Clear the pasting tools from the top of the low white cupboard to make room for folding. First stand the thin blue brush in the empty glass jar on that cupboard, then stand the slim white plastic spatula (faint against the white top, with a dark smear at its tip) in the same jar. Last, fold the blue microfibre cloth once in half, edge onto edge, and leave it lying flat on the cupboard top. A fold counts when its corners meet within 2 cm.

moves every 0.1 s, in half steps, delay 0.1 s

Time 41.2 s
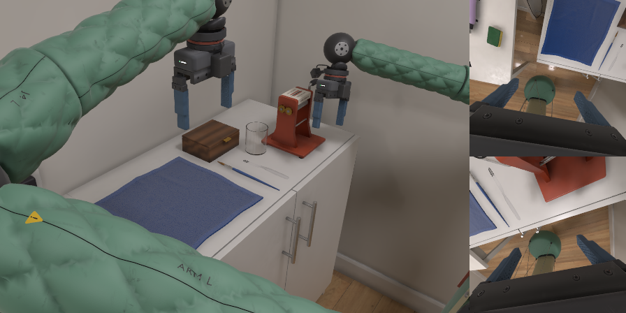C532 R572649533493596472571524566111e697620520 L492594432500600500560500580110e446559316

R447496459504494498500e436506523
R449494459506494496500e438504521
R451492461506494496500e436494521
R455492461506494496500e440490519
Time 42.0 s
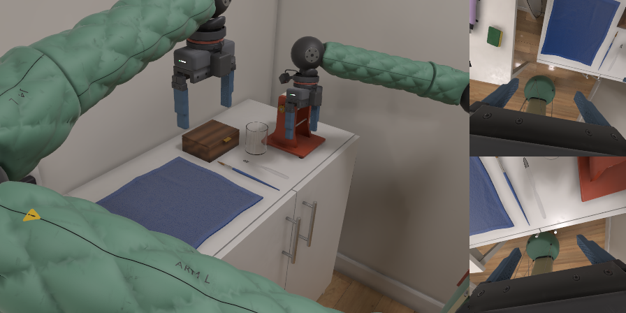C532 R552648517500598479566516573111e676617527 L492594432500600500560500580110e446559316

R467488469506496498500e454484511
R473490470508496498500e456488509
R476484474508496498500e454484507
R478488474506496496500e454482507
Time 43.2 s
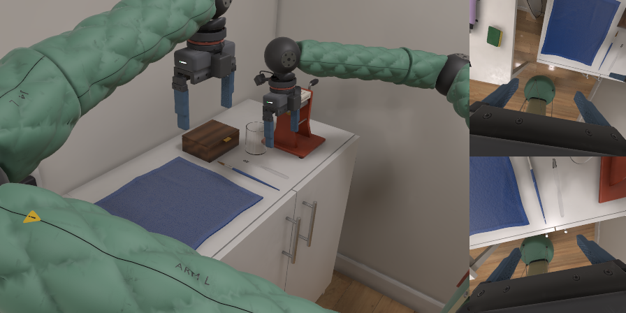C532 R538643503508599492561502579111e656606531 L492594432500600500560500580110e446559316

R496494492502498500500e482492500
hold
R498492496
hold
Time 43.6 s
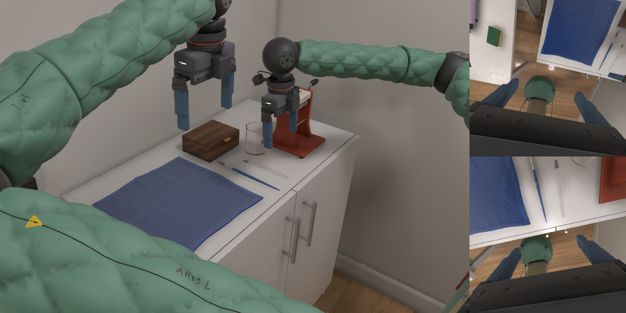C532 R537643502508599493560500580111e655604531 L492594432500600500560500580110e446560316

hold
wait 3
R500494496
R502494494
hold
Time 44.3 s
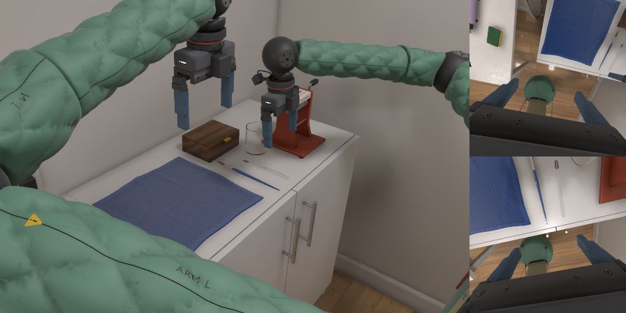C532 R537643502508599493560500580111e655604531 L492594432500600500560500580110e446560316

hold
R500496498502500500460
R500496498502500500460
R500496496500500500460
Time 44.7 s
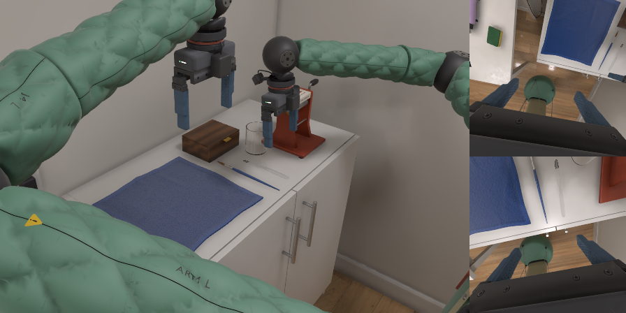C532 R537642502508599494560500580104e655604531 L492594432500600500560500580110e446560316

R500496496500500500460
R500496496500500500470
hold
R500498498
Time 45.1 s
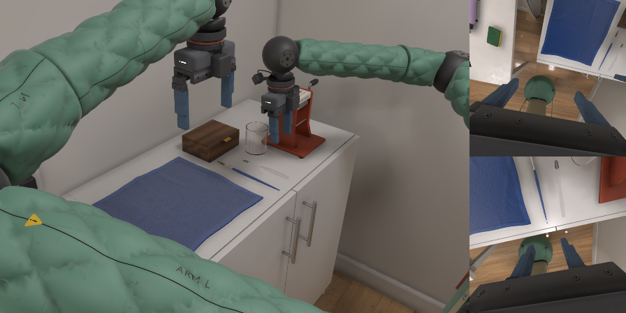C532 R537642502508599494560500580041e655604531 L492594432500600500560500580110e446560316

R494506504
R480520512
R464538525
R449556535
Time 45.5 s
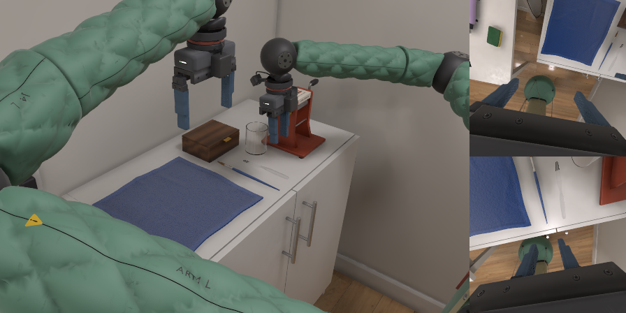C532 R535644503508599493560500580041e653605531 L492594432500600500560500580110e446560316

R441564541
R437570543
R439572543e438526499
R443574541
